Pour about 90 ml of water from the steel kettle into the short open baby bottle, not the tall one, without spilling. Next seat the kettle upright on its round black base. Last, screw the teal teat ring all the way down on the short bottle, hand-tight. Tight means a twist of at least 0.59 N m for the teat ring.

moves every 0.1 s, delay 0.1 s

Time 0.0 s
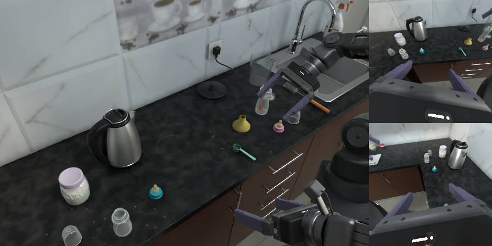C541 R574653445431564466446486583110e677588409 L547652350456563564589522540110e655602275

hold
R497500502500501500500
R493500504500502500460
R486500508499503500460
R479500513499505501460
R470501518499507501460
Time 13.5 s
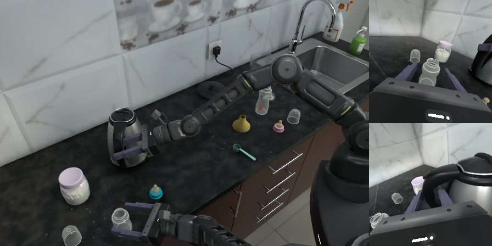C541 R445688427409540492491499600043e580618446 L454709377408526529530500595074e555641302

R499505502501506485500 L493508502
R500502501500505485500 L495504502
R500501501500504485500 L497502502499499500500
R500499499501503486500
R501502499501502487500 L500499500500500500500
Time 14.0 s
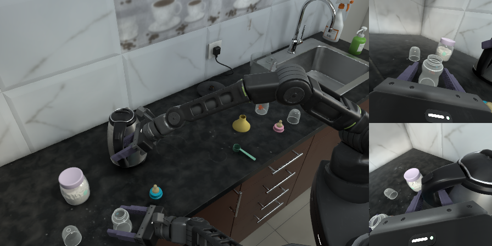C541 R444690428423564499499500600043e575618417 L450712378408526528529500596074e554644304

R501503500501501490500
R502503501501501494500 L501499500
hold
R501500501500500499500
R501500501500500499460 L501499500500500500460
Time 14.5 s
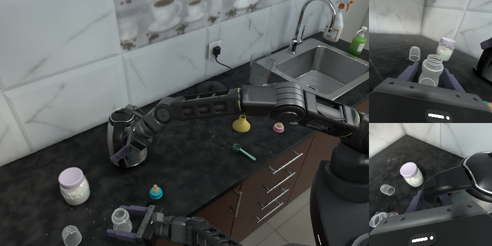C541 R444691428432573501501499600043e573623414 L450712378408526528529500596074e554644304

R501499501500500500460 L501499500500500500460
R501499500500500500460 L501499500500500500460
L501499500500500500460
L501499500500500500460
R501498500501500500464 L501499500500500500490
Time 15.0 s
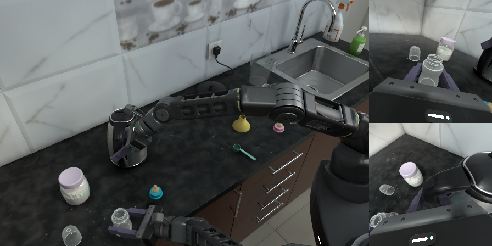C541 R444692427432574501501500600034e572623414 L450713378408526528529500596052e554644304

L501499500500500500490
L501499501500500500490
hold
hold
hold
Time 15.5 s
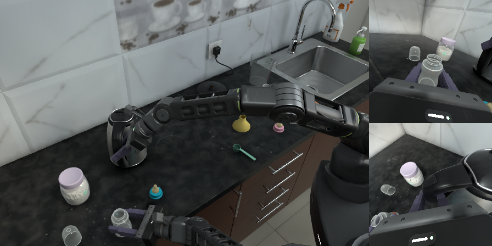C541 R444692427432574501501500600031e572623414 L450713378408526528529500596051e554644304

hold
R501496502 L503496500
R501494502 L506493502
R501489502 L514492504
R502484502 L523491507e502489501
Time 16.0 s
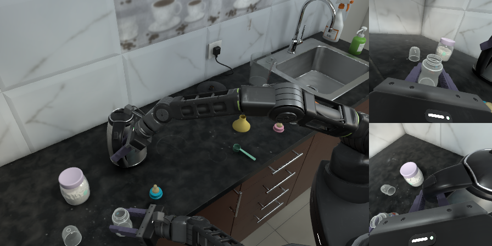C541 R444692427433574500501501600031e572623415 L452711378408527528529500596051e554642303

R503478501503500501500 L532492510e502488502
R503474500 L540495513e501492503
R504470498502500501500 L544497516e500495505
R507465496501499501500 L544498519e499497509
R509463492498500500500 L543499523
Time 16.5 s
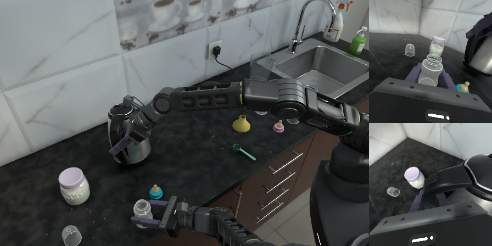C541 R444681427432573498501504600033e575618415 L471709385408526528529500596051e555636305

R511463490496500500500 L542500525
R515463484494500500500 L539500528
R519463479491500500500 L537500530
R522465474489501500500 L532502527
R525469470488501501500 L526504522
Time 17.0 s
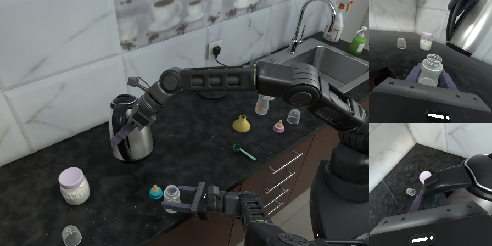C541 R451662418432571484502524597033e584606417 L493709400408527528529500596051e553639316

R527474465488501501500 L518505515e497507518
R529477464488501500500 L511505509e499502515
R530481463488502499500 L506504503e500500509
R531485462488502500500 L503502500
R531487460488501501500 L501500500
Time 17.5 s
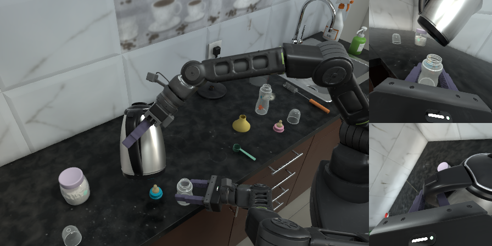C541 R466651398430563467504550586033e600592418 L500712406408526528529500596051e552641322

R532489461489501500500
R531492462490502500500
R530496463490502500500
R527501467490501501500
R524505470491501501500
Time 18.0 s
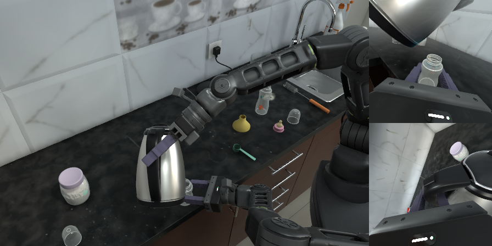C541 R482648377427553456506569572031e612586424 L499712406408526528529500596051e552641322

R517507481495501500500
R512507488498500500500
R509506491498500501500
R509507492498500501500
R511510491498500500500
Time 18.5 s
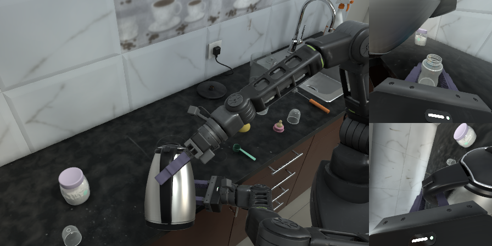C541 R488652368426547452507576564031e611587432 L499712406408526528529500596051e552641322

R513514489498500500500
R513517487498500500500
R511515488499501500500
R510513490499501500500
R508508493
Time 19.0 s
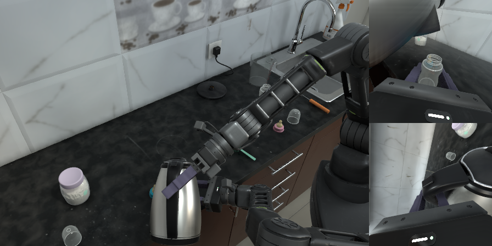C541 R493661362425544450507580560031e611586421 L499712406408526528529500596051e552641322

R506504496500500500500
R504500499
R503497500
hold
hold
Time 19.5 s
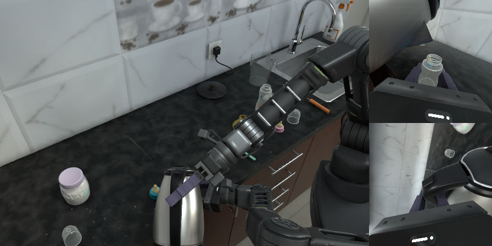C541 R495664361425544450507580559031e611586420 L499712406408526528529500596051e552641322

hold
hold
hold
R503497499
hold
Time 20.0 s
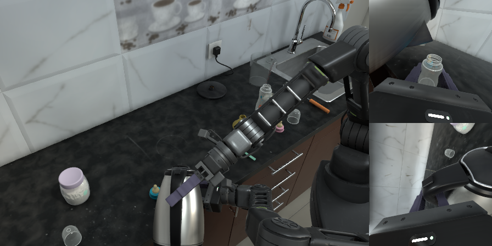C541 R495663361425543450507580559031e611586419 L499712406408526528529500596051e552641322

hold
hold
hold
R502496501
R502496502499501501500
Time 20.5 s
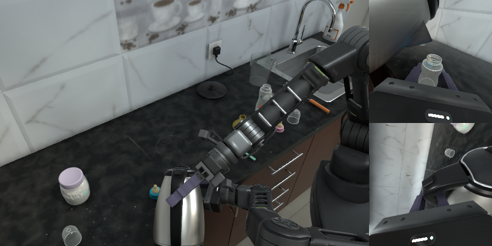C541 R495664361425543450507580559031e612586419 L499712406408526528529500596051e552641322

R503495504497501501500
R504496505497501501500
R504495508497501502500
R503494509496501503500
R504495508495502502500
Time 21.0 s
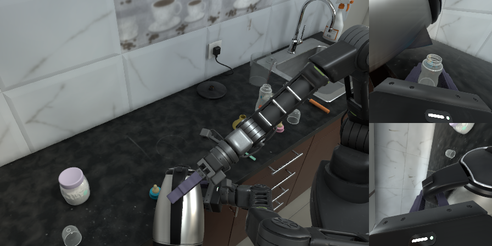C541 R495662364423537449505584554031e612585420 L499712406408526528529500596051e552641322

R504494508495502502500
R504494507496501503500
R503495507497501503500
R503496505497501501500
hold
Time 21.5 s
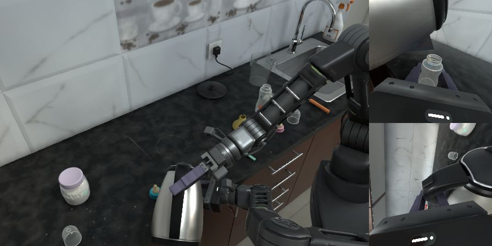C541 R496661368420530448503588547031e612585422 L499712406408526528529500596051e552641322

R502496500499500501500
R502496500499500502500
R502497500
hold
hold
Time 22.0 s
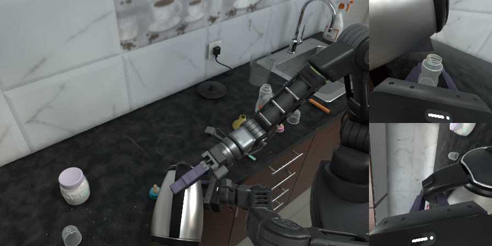C541 R496661368420529448503589545031e612585422 L499712406408526528529500596051e552641322

hold
hold
R502496500
hold
hold
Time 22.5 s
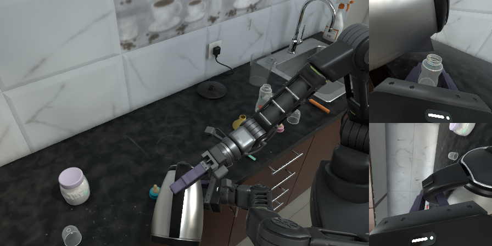C541 R496661368420529448503589545031e612585422 L499712406408526528529500596051e552641322

hold
R502494503496500501500
R502491506494500501500
R502492505496500501500
hold
